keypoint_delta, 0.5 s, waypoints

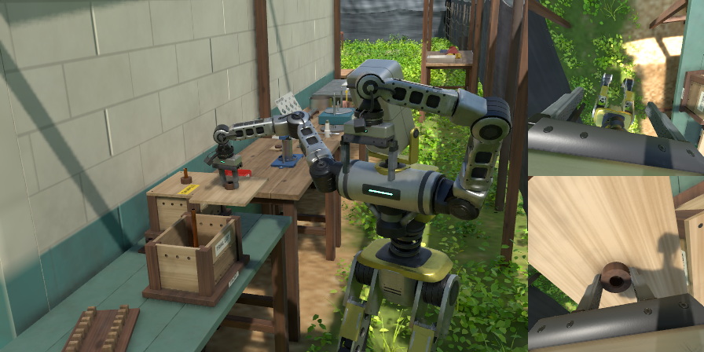R -160 654 1974, 8 99 13, -85 0 53, 46. L 235 396 1244, 0 100 0, -79 0 61, 110. Base. Camera 906, -1 30 95, 100 5 0

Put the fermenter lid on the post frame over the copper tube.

R436418338493500505511500496 L500500499501500501501500501 B500500500
